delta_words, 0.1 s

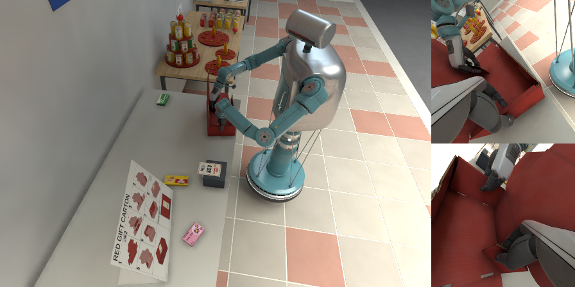R 20 1079 1281, -7 99 8, -62 2 -79, 0, tips 15 40 123, 17 51 124, 6 45 63. L 72 1073 1079, 1 97 -24, 13 -24 -96, 9, tips 15 -29 123, 16 -62 123, 6 -44 66. Base. Camera 1912, 3 75 66, 100 -4 0

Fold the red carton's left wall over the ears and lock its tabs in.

R down 7 away 1 tipright 1t502528486i505474485m500500500 L down 2 tipaway 0 close 9t503482495i502511498m500500500 B500500500
